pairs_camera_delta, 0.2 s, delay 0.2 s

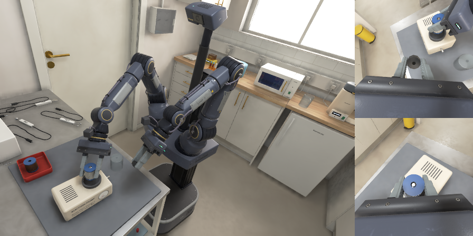R -324 207 697, -14 97 -19, -98 -16 -10, 41. L -149 167 701, -62 78 -7, -47 -30 83, 31. Base. Camera 755, 18 -81 -55

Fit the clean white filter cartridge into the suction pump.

R: position x=-5 y=+21 z=+15 grip=-3 | L: grip=-31 | base forward=+0 left=+0 turn_left=+0.0
